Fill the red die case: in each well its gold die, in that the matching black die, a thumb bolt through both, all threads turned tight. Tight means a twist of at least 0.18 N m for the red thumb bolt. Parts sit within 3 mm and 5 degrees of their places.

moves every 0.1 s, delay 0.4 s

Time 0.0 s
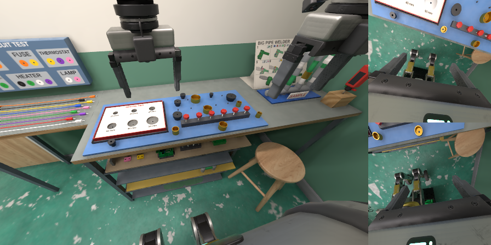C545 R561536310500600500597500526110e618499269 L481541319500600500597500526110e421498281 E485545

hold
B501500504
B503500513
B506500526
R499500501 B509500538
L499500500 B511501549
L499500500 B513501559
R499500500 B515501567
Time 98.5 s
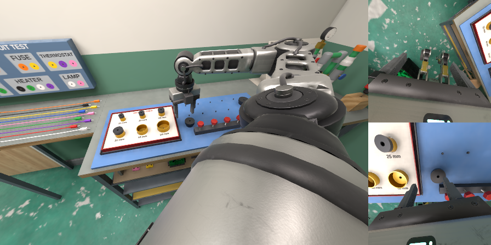C546 R506594355500600500592500540065e576532339 L418544254500600500560500580110e397506187 E447546

hold
hold
R500500500
hold
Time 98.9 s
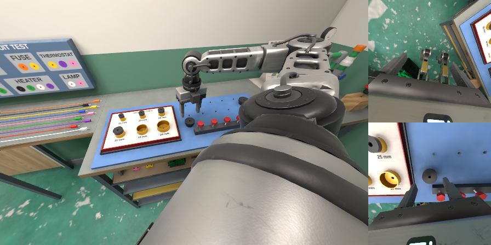C546 R510594356500600500592500539065e579530337 L418544254500600500560500580110e397506187 E447546

hold
R500508500
R500516500
R500521500
R500522500
R500520500
R499515500
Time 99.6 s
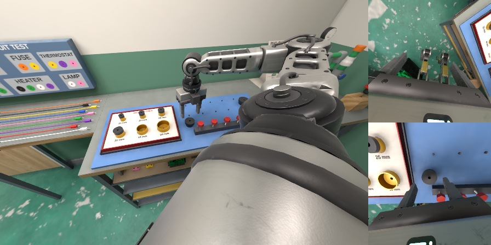C546 R510598356500600500592500539065e579531338 L418544254500600500560500580110e397506187 E447546

R500510500
R500506500
R500503500
hold
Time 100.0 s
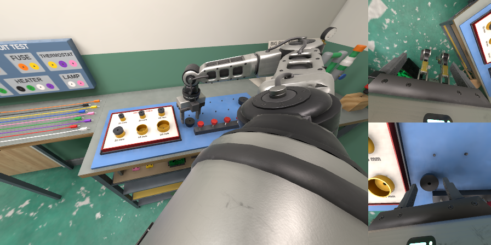C546 R510606356500600500592500539065e577532339 L418544254500600500560500580110e397506187 E447546

hold
R500500500500500500460
R500500500500500500460
R500500500500500500460
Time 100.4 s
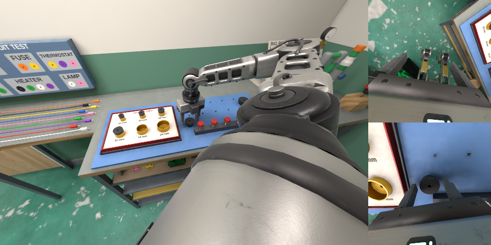C546 R510608356500600500592500539065e577532339 L418544254500600500560500580110e397506187 E447546

R500500500500500500490
R500498500500500500490
R500490499500500500490
R497481499
R485477497
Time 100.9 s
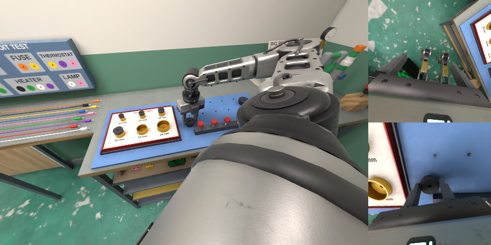C546 R510608356500600500592500539046e577532339 L418544254500600500560500580110e397506187 E447546

R471478493
R460483490
R455489489
R452493488e455512519
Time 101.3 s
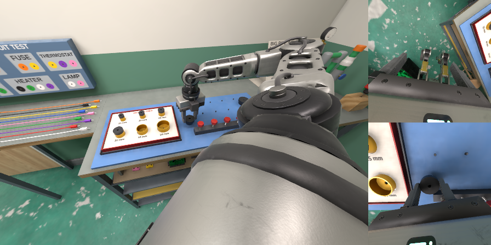C546 R507601355500600500592500539046e576532339 L418544254500600500560500580110e397506187 E447546

R451495488e453511516
R451495489
R453496488
R456497489
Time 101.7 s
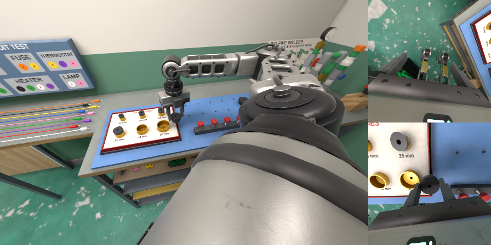C546 R488596351500600500592500539046e560539347 L418544254500600500560500580110e397506187 E447546

R461499490
R469502492
R477503494
R486505497
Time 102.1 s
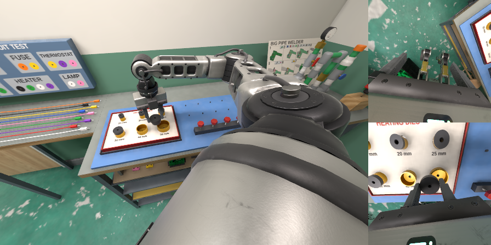C546 R468594346500600500592500539046e539543352 L418544254500600500560500580110e397506187 E447546

R493505499
R497503499
hold
R500500500
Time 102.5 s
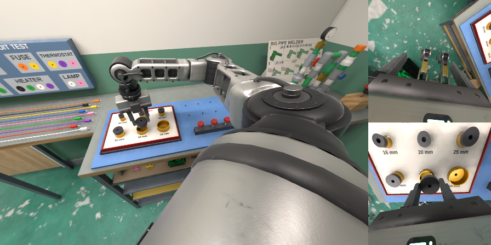C546 R458595343500600500592500539046e530545352 L418544254500600500560500580110e397506187 E447546

hold
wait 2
R500503500
R500506500
R500507500
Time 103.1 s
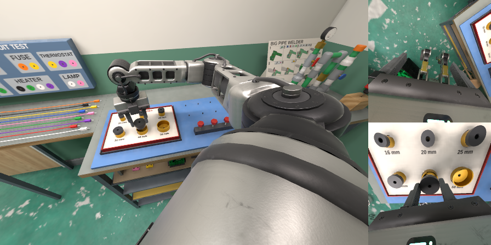C546 R456596343500600500592500539046e528545351 L418544254500600500560500580110e397506187 E447546

R500508500
R500508500
R500508499
R500507499
R500506500
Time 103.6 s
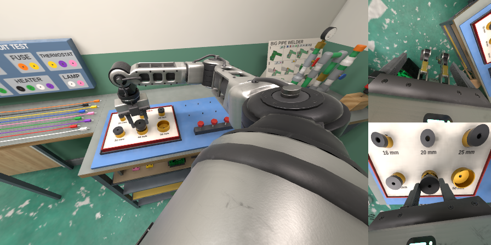C546 R456599343500600500592500539046e528547351 L418544254500600500560500580110e397506187 E447546

hold
hold
hold
R500500500500500500529
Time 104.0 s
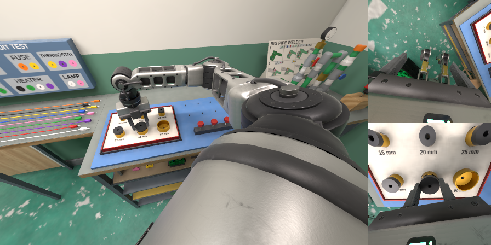C546 R456602343500600500592500539046e528548351 L418544254500600500560500580110e397506187 E447546

hold
hold
hold
R501495500500501500500
R502485501500503500500
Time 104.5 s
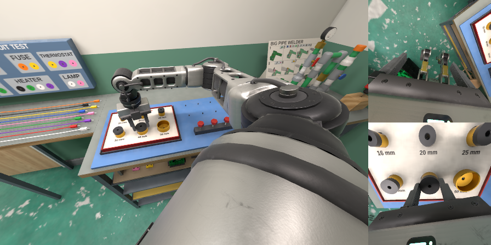C546 R456603343500600500592500539072e528548351 L418544254500600500560500580110e397506187 E447546

R511479505500506500500
R524479510500508500500
R537485515500510500500
R545492519500510500500
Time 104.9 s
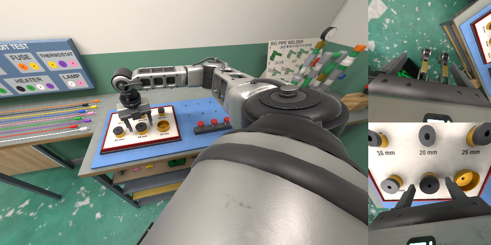C546 R456601343500600500592500538075e528547351 L418544254500600500560500580110e397506187 E447546

R549497521500510499500
R550500521500510499500
R549501521500510500500
R549501521500510500500
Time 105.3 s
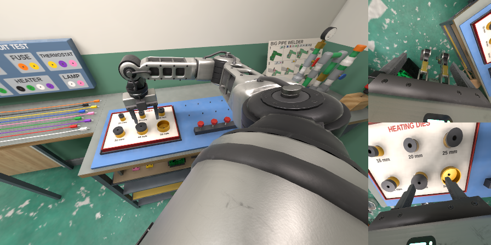C546 R469593348500600500597500526075e544543351 L418544254500600500560500580110e397506187 E447546

R549500521500510500500
R549501521500510500500
R549501521499510499500
R550501521500510499500
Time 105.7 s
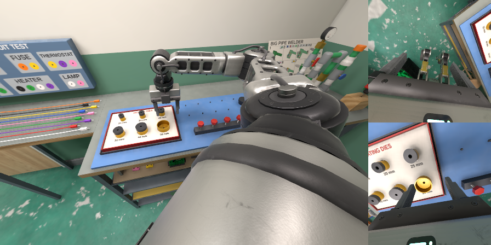C546 R491593357500600500599500511075e564537346 L418544254500600500560500580110e397506187 E447546

R549500521500510500500
R549500521500510500500
R549501521500510500500e520492481
R549501521500510500500e516493483
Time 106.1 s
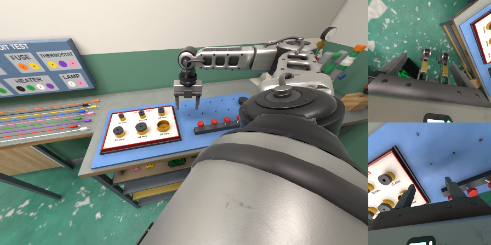C546 R510594365500600500600500497075e576532339 L418544254500600500560500580110e397506187 E447546

R549500521500510500500e513493485
R550500520500510499500
R549500521500510499500
R549501521500510499500
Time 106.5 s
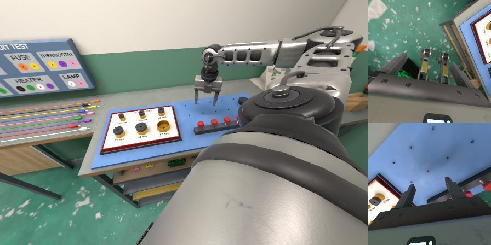C546 R534594376499600500598501480075e589525328 L418544254500600500560500580110e397506187 E447546

R549501521500510500500
R549500521501510500500
R547500520501510500500
R542501518500509499500
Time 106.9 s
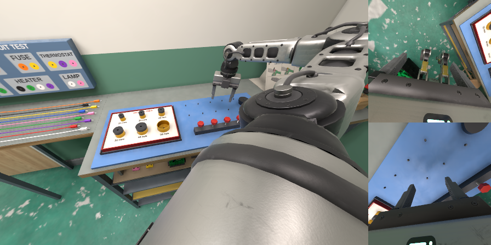C546 R556594385500600499594500465075e592523324 L418544254500600500560500580110e397506187 E447546

R535501515500509499500
R528500512500510500500
R521500509500510500500
R513501506500508499500
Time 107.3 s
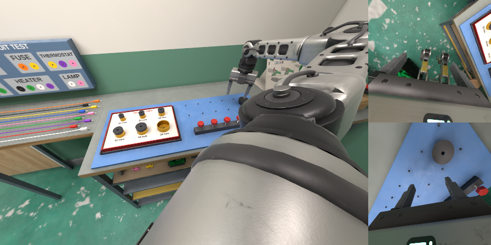C546 R575594392499600500588500453075e592523324 L418544254500600500560500580110e397506187 E447546

R507500503501505499500
hold
R501500500500500500500
hold
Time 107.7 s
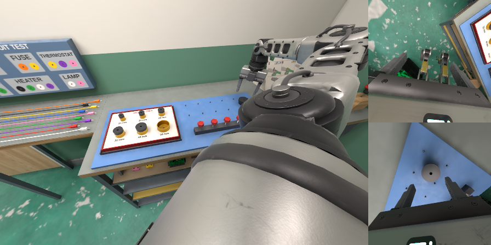C546 R588594398499600499580500441075e589525327 L418544254500600500560500580110e397506187 E447546

hold
R499500500
hold
hold
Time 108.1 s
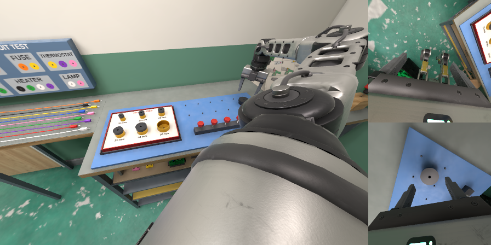C546 R590594398500600500578500437075e589525328 L418544254500600500560500580110e397506187 E447546

hold
R500508500
R500516500
R500520500e498507504
R501521499e498507503
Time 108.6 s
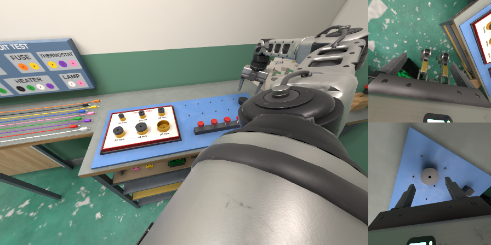C546 R590594398500600500578500437075e589525328 L418544254500600500560500580110e397506187 E447546

R500519500
R500516500
R500510500
R500506500
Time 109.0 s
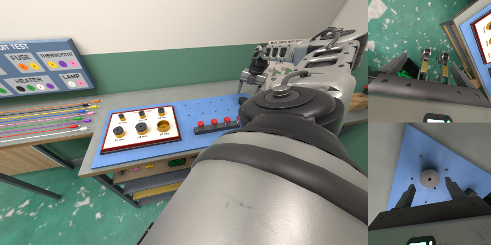C546 R590601398500600500578500437075e588527329 L418544254500600500560500580110e397506187 E447546

R500503500
hold
hold
R500500500500500500460
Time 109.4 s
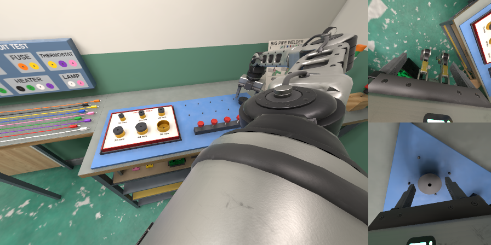C546 R590607398500600500578500437075e587528330 L418544254500600500560500580110e397506187 E447546

R500500500500500500460
R500500500500500500460
R500500500500500500490
R499498500500500500490
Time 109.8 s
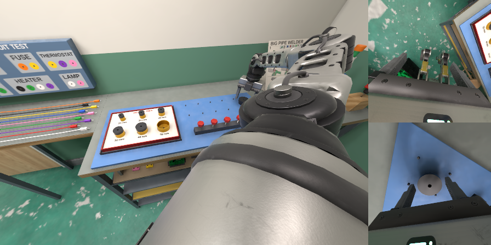C546 R590608398500600500578500437067e587528331 L418544254500600500560500580110e397506187 E447546

R498490499500498500490
R494482497500496500500
R480483491500493500500
R466487484500491500500
R458490480500489500500
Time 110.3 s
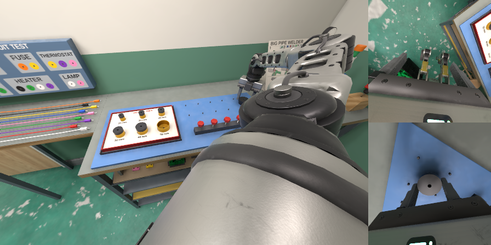C546 R589607398500600500578500438057e587528330 L418544254500600500560500580110e397506187 E447546

R454493478500489501500e507496492
R451495477500489501500e505499494
R451496477500489500500
R451496477499489500500
